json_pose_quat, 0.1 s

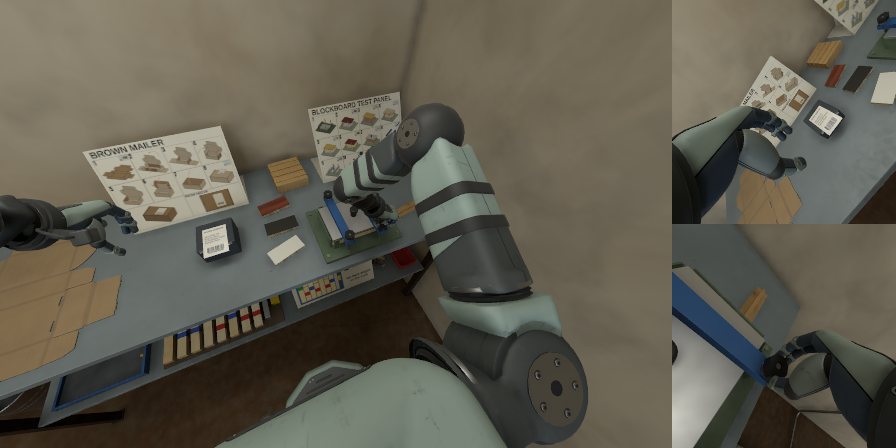R 475 -345 103, 0 0 -100, -10 -99 0, 23, tips 12 23 104, 20 61 105, 5 58 105, -9 36 46. L 484 243 349, 1 0 -100, -99 17 -1, 36, tips 12 -15 104, 20 -63 105, 6 -63 105, -8 -34 55. Base. Head -23 53. Camera 123 -28 695, 56 -24 -80, -39 -92 0
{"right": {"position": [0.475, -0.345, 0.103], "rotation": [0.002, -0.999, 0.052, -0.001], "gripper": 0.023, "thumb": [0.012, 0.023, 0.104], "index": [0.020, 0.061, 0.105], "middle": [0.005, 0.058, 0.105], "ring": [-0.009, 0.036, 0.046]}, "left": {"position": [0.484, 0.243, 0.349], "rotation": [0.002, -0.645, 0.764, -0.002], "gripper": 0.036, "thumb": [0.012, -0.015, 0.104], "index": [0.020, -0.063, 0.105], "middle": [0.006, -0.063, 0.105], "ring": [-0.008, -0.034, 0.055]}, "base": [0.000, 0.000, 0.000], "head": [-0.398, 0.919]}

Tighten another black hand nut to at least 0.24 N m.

{"right": {"position": [0.477, -0.345, 0.105], "rotation": [0.002, -0.993, 0.120, -0.001], "gripper": 0.008, "thumb": [0.023, 0.053, 0.091], "index": [0.017, 0.045, 0.101], "middle": [0.004, 0.047, 0.100], "ring": [-0.009, 0.035, 0.047]}, "left": {"rotation": [0.001, -0.645, 0.764, -0.002], "gripper": 0.035, "middle": [0.006, -0.064, 0.105]}}
